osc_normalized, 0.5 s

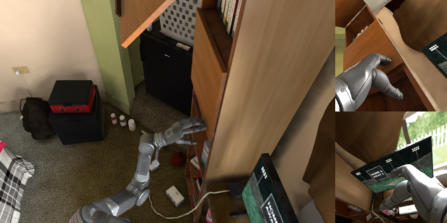R 392 -191 441, 60 66 -45, 75 -66 2, 96, tips 15 -12 123, 21 106 124, 4 106 125, -13 107 122, -28 104 102. L 621 277 367, 90 -39 -22, -20 9 -98, 96, tips 15 12 123, 21 -105 124, 4 -104 126, -13 -107 122, -28 -104 102. Camera 225 -196 1253, 30 56 -77, 88 -48 -1

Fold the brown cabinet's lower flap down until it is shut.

[0.012, -0.006, -0.004, 0.000, 0.000, 0.000, -1.00, 0.000, 0.000, 0.000, 0.000, 0.000, 0.000, 0.000, 0.000, 0.000, 0.000, 0.000, 0.000, 0.000, 0.000, 0.000, -0.208, 0.084, 0.191, -0.006, -0.013, -0.006, -1.00, 0.000, 0.000, 0.000, 0.000, 0.000, 0.000, 0.003, -0.028, -0.005, 0.000, 0.000, 0.000, 0.000, 0.000, 0.000]
